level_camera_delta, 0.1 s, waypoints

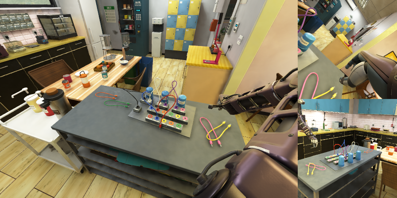R 402 449 510, 23 92 30, 28 -36 89, 15, tips 12 20 104, 13 59 105, 6 36 62, -8 34 55, -18 33 50. Base. Head -37 38. Camera 685, 0 62 79, 100 0 0

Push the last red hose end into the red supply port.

R416539503495464496501t500501500i500500500m499500500r500500500l500500500 B500500500 E499500
